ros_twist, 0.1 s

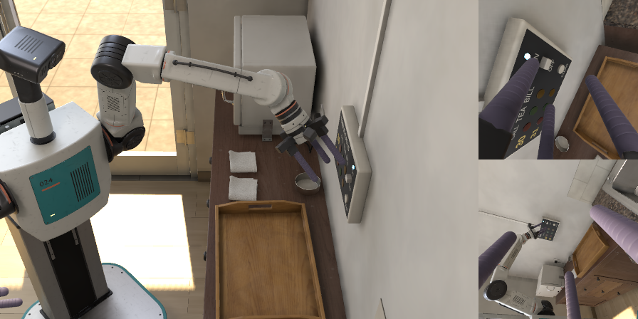R 546 -343 1279, 57 82 -7, 73 -54 -43, 116. L 704 432 1273, 67 18 -72, -12 -93 -35, 76. Camera 1249 -441 2164, -53 54 -66, 71 71 1

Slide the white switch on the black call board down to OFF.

right_twist: {linear: {x: 0.000, y: 0.000, z: 0.000}, angular: {x: 0.00, y: 0.00, z: 0.00}}
right_gripper: {position: 0.116}
left_twist: {linear: {x: 0.075, y: 0.029, z: -0.006}, angular: {x: 0.00, y: 0.00, z: 0.00}}
left_gripper: {position: 0.036}
